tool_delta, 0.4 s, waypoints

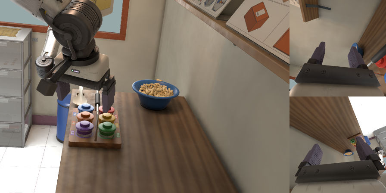R -87 302 677, 9 95 30, -95 0 31, 94. L -179 473 1379, 98 -12 13, 12 99 1, 64. Base. Camera 775, 5 39 92, 99 -13 0

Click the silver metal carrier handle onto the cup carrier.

R500500500 L500482502501500500530 B500500500
